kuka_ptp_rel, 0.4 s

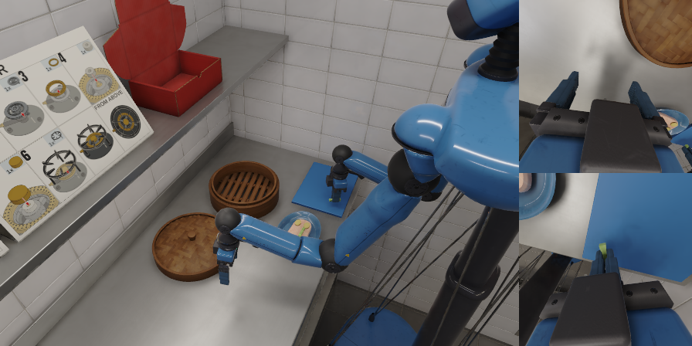R joints -16 1 103 0 -105 -30, 428 -118 60, 0 0 -100, 71 -70 0, 7. L joints 30 17 95 0 -109 0, 478 446 121, 4 2 -100, 50 -87 0, 94. Torso joints 830. Base. Camera -106 947 1155, 51 -57 -64, -75 -66 -1

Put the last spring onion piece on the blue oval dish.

R: PTP_REL {A1 -8.23, A2 4.71, A3 -4.67, A4 0.13, A5 -0.03, A6 -8.09}
R: GRIP(5.7)
L: PTP_REL {A1 -0.01, A2 -0.07, A3 0.15, A4 -0.01, A5 -0.06, A6 0.01}
